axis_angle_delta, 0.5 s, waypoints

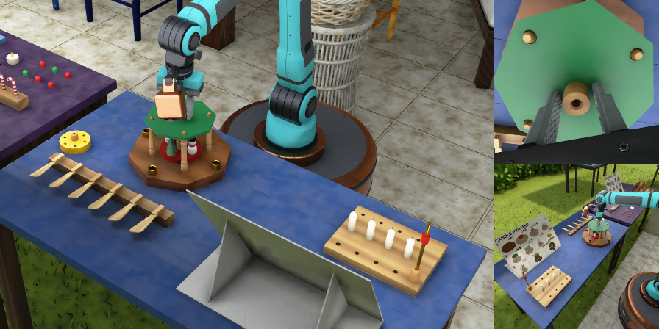R 700 1 157, 0 0 -100, -36 93 0, 38. Camera 1942 958 1230, -67 -40 -62, -54 84 5

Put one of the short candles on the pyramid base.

position: 0.3 7.1 5.1; rotation: 0.00 0.00 -1.00 8.6
